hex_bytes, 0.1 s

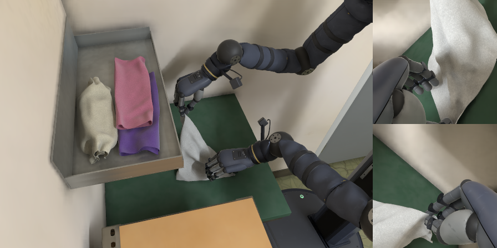R -4 652 606, -15 99 -5, -94 -16 -31, 0, tips 21 49 121, 25 60 127, 5 48 123, -12 48 122, -28 50 109. L 105 795 471, -28 96 -1, 96 28 2, 53, tips 17 -10 121, 21 -79 125, 4 -79 125, -12 -80 122, -28 -82 110. Camera 818, 0 76 64, 100 1 0

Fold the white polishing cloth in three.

8018018008008007FFFFF8008008008008008008008008008008008008008008007FC7DE7CA7E180C7FE7AD7FB7E2807800800800800800800800800800800800800
